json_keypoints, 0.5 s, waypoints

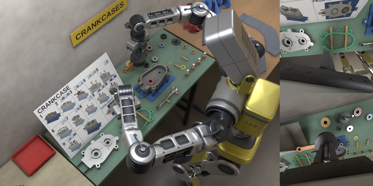R 539 -72 177, 0 0 -100, -19 -98 0, 16. L 408 246 131, 0 0 -100, -49 -87 0, 0. Base. Camera 40 769 1282, 28 -48 -83, -87 -50 0
{"right": {"points": [538.9, -71.3, 297.4, 542.5, -54.0, 177.3, 535.6, -89.7, 177.5]}, "left": {"points": [409.0, 246.0, 251.0, 403.6, 237.3, 131.1, 413.4, 254.7, 131.0]}, "base": [0.0, 0.0, 0.000]}

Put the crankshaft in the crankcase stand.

{"right": {"points": [449.4, -36.9, 294.6, 452.2, -23.0, 174.6, 446.8, -51.0, 174.6]}, "left": {"points": [408.1, 246.0, 251.2, 402.8, 237.4, 131.2, 412.7, 254.8, 131.2]}, "base": [-0.1, 0.0, 0.000]}
